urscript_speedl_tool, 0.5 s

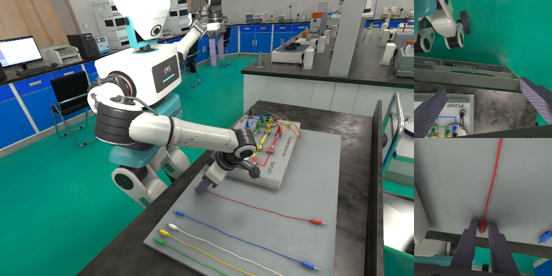R -64 531 550, -50 82 27, -47 0 -88, 21. L 33 252 1144, 0 100 0, 31 0 95, 128. Base. Camera 558, -4 52 85, 100 8 0

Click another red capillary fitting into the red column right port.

speedl(in_tool([-0.012, -0.005, -0.026, 0.00, 0.00, 0.00]), a=5) # right
rq_move(255) # right
speedl(in_tool([0.000, 0.000, 0.000, 0.00, 0.00, 0.00]), a=5) # left
rq_move(0) # left
set_base([0.000, 0.000, 0.000])
